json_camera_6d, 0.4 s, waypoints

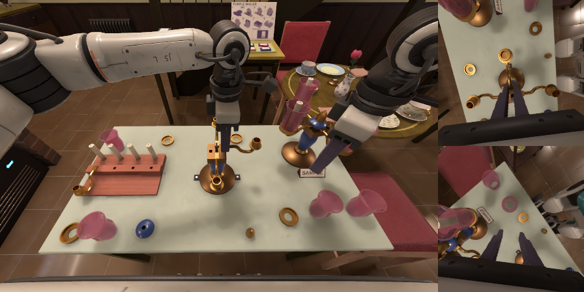R 253 38 392, 0 64 77, -71 54 -45, 45. L 18 -3 466, 1 65 76, 1 76 -65, 13. Base. Head 0 50. Camera 551, 0 -64 -77
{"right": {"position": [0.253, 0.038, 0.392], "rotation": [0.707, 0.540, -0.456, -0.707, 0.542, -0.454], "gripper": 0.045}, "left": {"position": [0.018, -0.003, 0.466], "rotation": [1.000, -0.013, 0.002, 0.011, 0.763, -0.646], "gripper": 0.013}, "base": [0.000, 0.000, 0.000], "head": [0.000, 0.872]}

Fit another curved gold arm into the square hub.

{"right": {"position": [0.253, 0.038, 0.392], "rotation": [0.707, 0.539, -0.457, -0.707, 0.542, -0.455], "gripper": 0.045}, "left": {"position": [0.018, 0.003, 0.473], "rotation": [1.000, -0.003, -0.001, 0.002, 0.764, -0.645], "gripper": 0.000}, "base": [0.000, 0.000, 0.000], "head": [0.006, 0.874]}
